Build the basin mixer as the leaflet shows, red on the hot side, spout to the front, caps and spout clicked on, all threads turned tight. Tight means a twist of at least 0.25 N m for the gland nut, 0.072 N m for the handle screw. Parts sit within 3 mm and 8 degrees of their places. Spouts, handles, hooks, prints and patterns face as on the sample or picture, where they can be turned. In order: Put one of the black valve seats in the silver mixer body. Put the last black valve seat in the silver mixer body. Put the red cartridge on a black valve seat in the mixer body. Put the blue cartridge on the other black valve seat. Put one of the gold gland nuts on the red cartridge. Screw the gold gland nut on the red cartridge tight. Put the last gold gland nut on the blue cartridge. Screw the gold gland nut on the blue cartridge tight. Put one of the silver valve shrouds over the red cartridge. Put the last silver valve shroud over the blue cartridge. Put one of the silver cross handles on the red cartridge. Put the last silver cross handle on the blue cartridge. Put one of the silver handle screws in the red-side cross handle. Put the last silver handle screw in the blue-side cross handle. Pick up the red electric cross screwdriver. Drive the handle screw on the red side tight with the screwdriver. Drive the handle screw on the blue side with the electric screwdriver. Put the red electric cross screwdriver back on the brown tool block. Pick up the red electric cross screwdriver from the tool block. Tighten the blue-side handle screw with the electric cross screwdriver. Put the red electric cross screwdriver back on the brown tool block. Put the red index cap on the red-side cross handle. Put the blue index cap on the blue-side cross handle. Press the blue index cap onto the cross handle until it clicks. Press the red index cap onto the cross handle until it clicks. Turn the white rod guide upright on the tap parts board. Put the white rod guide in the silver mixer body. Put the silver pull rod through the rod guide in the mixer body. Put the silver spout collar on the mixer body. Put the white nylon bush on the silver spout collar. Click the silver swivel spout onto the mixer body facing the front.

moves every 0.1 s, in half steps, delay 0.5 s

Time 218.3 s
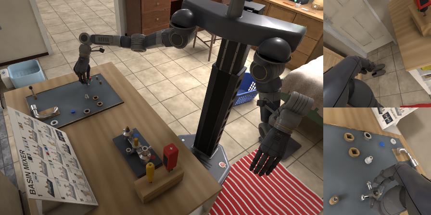C543 R396698514500600500476500403017t515532624i524565625m506564625r490541557l479541552e475651542 L596670362500600500564500577096t515512623i521394624m504394625r487393622l472396602e633686410

R561478417e518526496
R563478416e510522492
R563478416500498500500e506518488
R563478416e501514485
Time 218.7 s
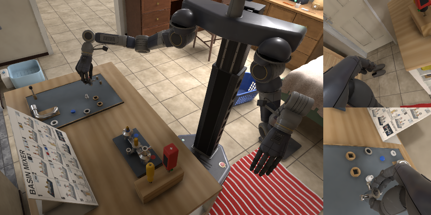C543 R407691500499600501477500403017t515533624i524565625m506564625r490542556l478541551e481656545 L596670362500600500564500577096t515512623i521394624m504394625r487393622l472396602e633686410

R563478416e496512482
R561478417e489508480
R561478417498498498500e485504477
R561478417
